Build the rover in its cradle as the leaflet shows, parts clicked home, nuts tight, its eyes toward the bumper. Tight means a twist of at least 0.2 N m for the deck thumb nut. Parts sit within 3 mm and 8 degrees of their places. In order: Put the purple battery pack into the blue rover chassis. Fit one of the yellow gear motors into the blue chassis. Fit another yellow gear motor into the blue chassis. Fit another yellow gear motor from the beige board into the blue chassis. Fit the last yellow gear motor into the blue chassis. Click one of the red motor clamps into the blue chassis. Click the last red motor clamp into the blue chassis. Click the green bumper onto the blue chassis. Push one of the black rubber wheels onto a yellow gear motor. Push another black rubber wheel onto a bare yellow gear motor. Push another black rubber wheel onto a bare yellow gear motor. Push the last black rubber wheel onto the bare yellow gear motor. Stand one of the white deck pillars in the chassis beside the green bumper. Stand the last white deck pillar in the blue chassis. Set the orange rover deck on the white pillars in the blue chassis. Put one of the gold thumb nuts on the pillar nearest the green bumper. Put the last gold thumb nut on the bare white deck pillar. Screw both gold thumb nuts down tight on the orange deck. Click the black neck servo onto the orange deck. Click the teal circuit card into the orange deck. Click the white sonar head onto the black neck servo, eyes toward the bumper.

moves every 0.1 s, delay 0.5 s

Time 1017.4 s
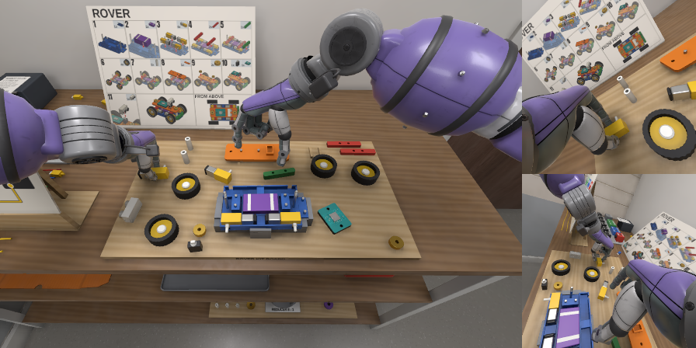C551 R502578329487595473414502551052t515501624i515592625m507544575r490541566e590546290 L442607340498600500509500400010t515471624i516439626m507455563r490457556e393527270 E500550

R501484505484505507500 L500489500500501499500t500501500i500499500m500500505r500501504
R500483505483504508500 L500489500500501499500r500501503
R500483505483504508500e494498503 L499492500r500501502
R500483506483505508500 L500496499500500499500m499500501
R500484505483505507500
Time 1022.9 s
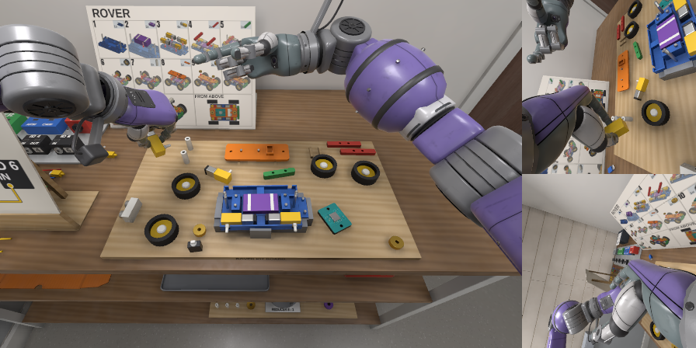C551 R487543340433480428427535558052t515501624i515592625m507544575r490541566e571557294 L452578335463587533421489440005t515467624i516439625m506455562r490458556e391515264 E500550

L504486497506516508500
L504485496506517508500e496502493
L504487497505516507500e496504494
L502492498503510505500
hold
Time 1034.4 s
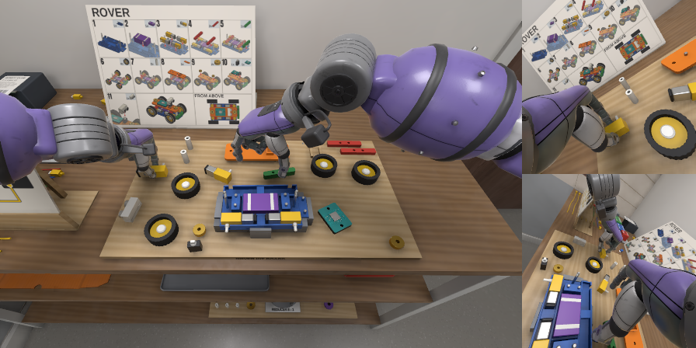C551 R503587326500600500410500544052t515501624i515592625m507544575r490541566e592549288 L441605339498600501509501400005t516467624i517440625m506455562r490457556e392527268 E500550

L500504500498501500500
L500503500499501500500
hold
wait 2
R500494502495501502500 Lt502486496i501514495
R500488505489503505500 Lt500499500i500501500
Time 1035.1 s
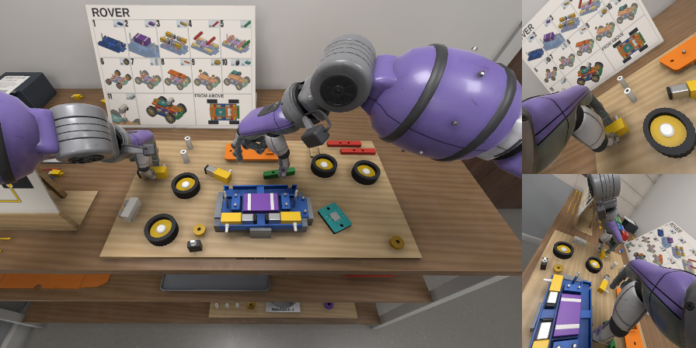C551 R503587326500600500410500544052t515501624i515592625m507544575r490541566e592549288 L441607339498600499507500400005t516467624i517440625m506455562r490457556e392527269 E500550

R500484507486504507500 Lt500501500i500499500
R500483508484505507500 Lt500501500i501498500
R500482508483505507500e493494505 L500499500t500502500i500498500
R500481507482505508500e493494505 Lt500502500i500498500
R500482506483505508500 L500498501t499506500i499495500m500501504r500502504
R501483506483505508500 L500498500t499505500i499496500m500501506r500501505
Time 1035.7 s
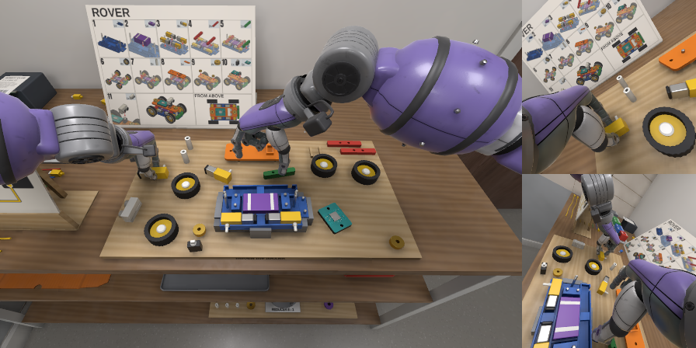C550 R503583327495599490411500546052t515501624i515592625m507544575r490541566e591548288 L441607339498600500507500400007t516469625i517439626m506455562r490457556e392527269 E500550

R501482507483505507500 L500494500t499503500r500501505
R501482506483505507500 L500491500500501499500i499499500m500500506r500501505
R500483505484505507500 L500489500m500500503r500501505
R500483505484505508500 L500489500500502499500t500501500i499499500r500501504e498492497
R500483505483505508500 L501490500m500500502
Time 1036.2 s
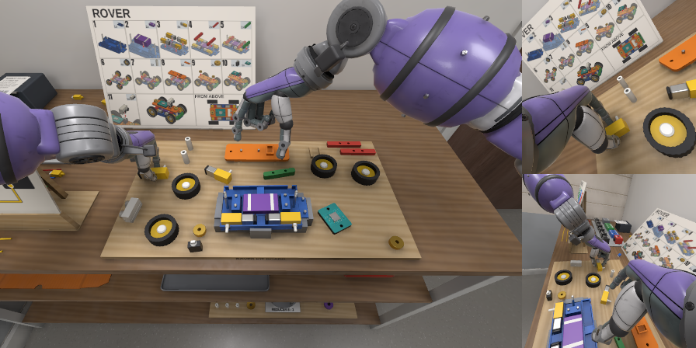C551 R502574330480590462416504553052t515501624i515592625m507544575r490541566e588547291 L441607339498600500507500400013t516473625i517434626m506456564r490458558e392527269 E500550

R501483506483505508500 L501492500500501499500
R501484506484505507500 Lm500500502
R500484505483505507500e494498502 L500498500m500500502
R500484504483504507500 Lm500500502
R500484504483505508500 L500500500
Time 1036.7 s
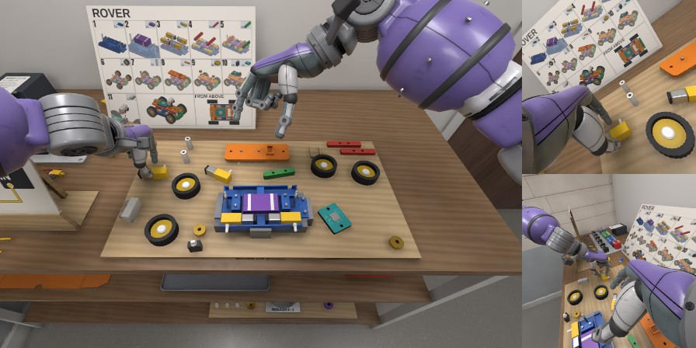C550 R502564332464571439420510559052t515501624i515592625m507544575r490541566e584547293 L441601339499600500505500400016t515475625i515432626m506456570r490459565e391524267 E500550

R500485504483505508500
R500483504483505508500
R500483504483505507500
R500484504483505507500
R500484504483505508500
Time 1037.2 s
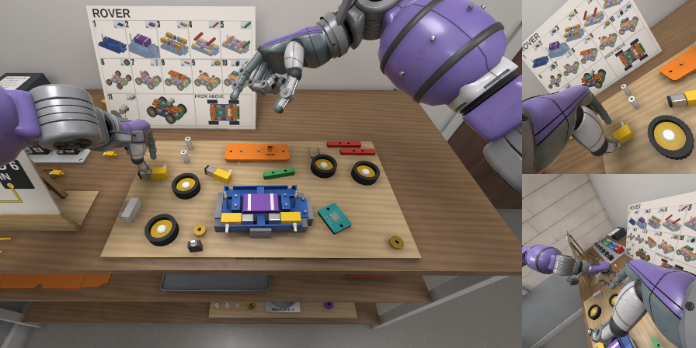C550 R501555334451545425423518561052t515501624i515592625m507544575r490541566e581548294 L442600339500600500504500400017t515476625i515431626m506457573r490460566e391524267 E500550

R500485504483505508500
R500488505483505508500
R499492505484505507500e503507497
R498499507486504506500
R498504507489503505500
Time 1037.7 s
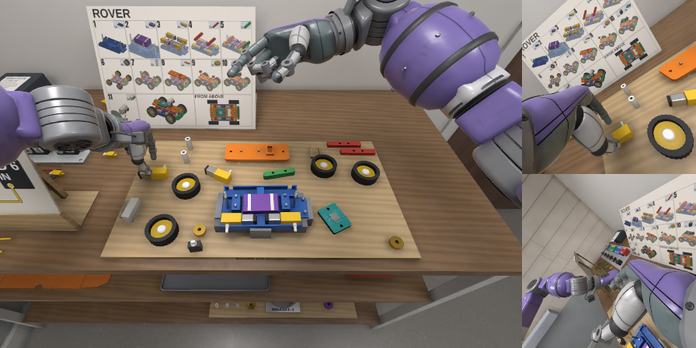C551 R501545336440513421426527561052t515501624i515592625m507544575r490541566e580550294 L442600339500600500504500400017t515476625i515431626m506457574r490460566e391524267 E500550

R499504505494502503500
hold
R500500500
hold
L500502500
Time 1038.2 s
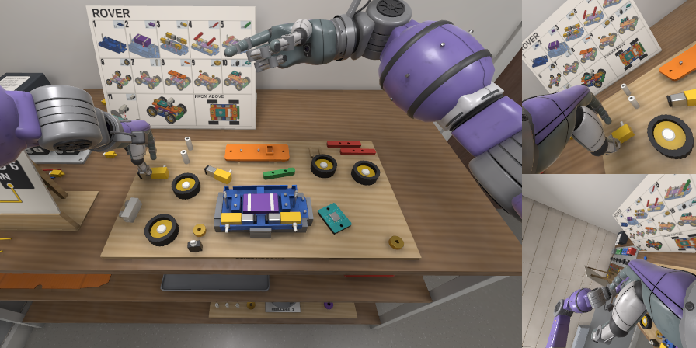C550 R500539339434484427427535559052t515501624i515592625m507544575r490541566e580554292 L442600339500600500504500400017t515476625i515431626m506457574r490460566e391523267 E500550

L500508500
L500514500500499500500t500496500i500504500
L499516500t500494500i500506500
L500515500i500506500
L500509500t500495500i501506500
Lt500495500i501506500
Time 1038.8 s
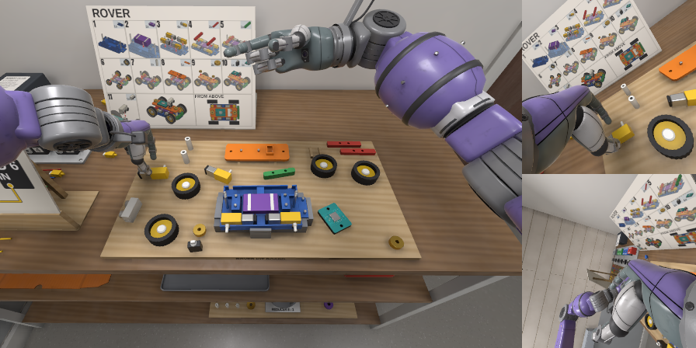C551 R500540340433480428427535558052t515501624i515592625m507544575r490541566e580555292 L442600339500600500504500400017t515476625i515431626m506457574r490460566e391524267 E500550

Lt500495500i501507500
L500500500t500490497i501511497m500500499r500500499
Lt502480492i503520491m500500497r500500497
Lt503471487i505528486
R497501500 L500499500i505526487m500500497r500500497
